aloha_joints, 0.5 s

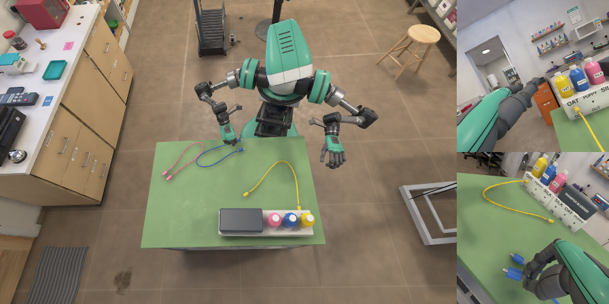R joints 68 63 -28 122 81 -78 15, 524 -185 50, -1 11 -99, 82 56 6, 2, tips 15 34 126, 24 51 126, 7 53 126, -10 40 59, -21 41 54. L joints 60 70 -15 135 32 -79 69, 586 286 170, 63 -2 -78, -74 -33 -59, 0, tips 64 -96 80, 23 -80 104, 4 -84 111, -13 -79 105, -32 -69 91. Torso joints 89. Base. Camera 1086 22 1120, -41 -18 -89, -30 95 -6
[1.043, 1.213, -0.268, 2.358, 0.555, -1.377, 1.197, 0.00, 0.064, -0.096, 0.080, 0.023, -0.080, 0.104, 0.004, -0.084, 0.111, -0.013, -0.079, 0.105, -0.032, -0.069, 0.091, 1.183, 1.094, -0.482, 2.136, 1.418, -1.368, 0.262, 0.03, 0.015, 0.034, 0.126, 0.024, 0.051, 0.126, 0.007, 0.053, 0.126, -0.010, 0.040, 0.059, -0.021, 0.041, 0.054, 0.089, 0.000, 0.000, 0.000]

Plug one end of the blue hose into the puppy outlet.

[1.041, 1.214, -0.267, 2.358, 0.555, -1.375, 1.198, 0.00, 0.065, -0.095, 0.080, 0.023, -0.080, 0.104, 0.005, -0.085, 0.112, -0.014, -0.079, 0.105, -0.032, -0.069, 0.091, 1.245, 1.066, -0.511, 2.148, 1.373, -1.447, 0.390, 0.00, 0.018, 0.066, 0.112, 0.020, 0.037, 0.120, 0.005, 0.038, 0.117, -0.010, 0.041, 0.057, -0.021, 0.042, 0.051, 0.089, 0.000, 0.000, 0.000]
